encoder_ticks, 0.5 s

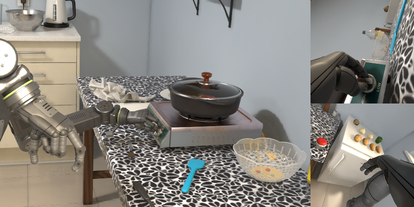R joints 130 59 -105 104 -86 73 -146, 523 -249 321, 0 0 -100, 98 20 0, 66, tips 13 0 104, 20 79 105, 5 79 106, -8 34 55, -18 33 50. L joints -21 30 60 89 104 -44 -99, 356 661 62, 69 45 -56, -71 30 -63, 7, tips 7 -30 103, 19 -45 103, 5 -54 103, -8 -35 51, -18 -33 46. Torso joints 605. Base. Camera 980 -938 682, -35 89 -29, 92 38 5
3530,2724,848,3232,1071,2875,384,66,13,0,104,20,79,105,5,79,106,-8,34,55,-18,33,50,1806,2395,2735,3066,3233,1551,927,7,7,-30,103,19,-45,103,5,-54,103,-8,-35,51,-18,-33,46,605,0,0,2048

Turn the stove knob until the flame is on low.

3529,2724,848,3232,1071,2875,384,66,13,0,104,20,79,105,5,79,106,-8,34,55,-18,33,50,1859,2288,2723,3116,3237,1744,1164,0,19,-55,93,18,-40,101,4,-43,100,-8,-35,51,-18,-34,45,605,0,0,2048
